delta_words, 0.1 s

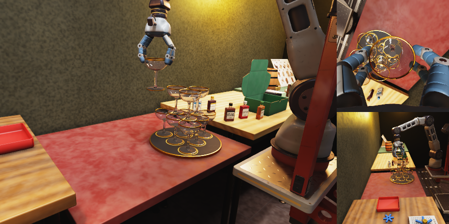R -45 50 848, -3 99 -12, -96 0 26, 75, tips 18 -47 147, 18 44 147, -18 43 146, -18 -47 147. Camera 412, 1 28 96, 100 -5 0

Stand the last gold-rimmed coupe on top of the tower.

R right 45 up 16 away 24 tipaway 0 close 15t500511500i500479497m500480497r500524497
